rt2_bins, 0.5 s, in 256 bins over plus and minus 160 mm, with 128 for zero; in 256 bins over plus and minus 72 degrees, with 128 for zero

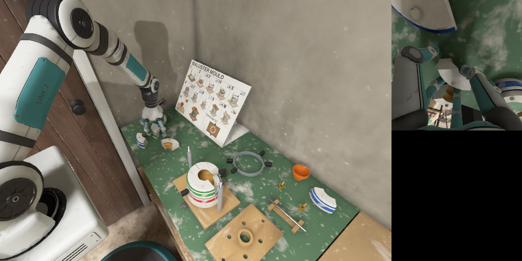R 537 313 28, -10 3 -99, -57 -82 3, 99, tips 0 -66 147, 13 -4 150, 45 62 147, -17 25 147, -28 -10 147. Base. Camera 207 -376 645, 50 56 -66, 71 -70 -6

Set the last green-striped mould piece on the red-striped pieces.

0 123 76 193 128 128 164 101 128 128 128 128 128 128 128 128 128 128 128 128 128 128 128 128 128 128
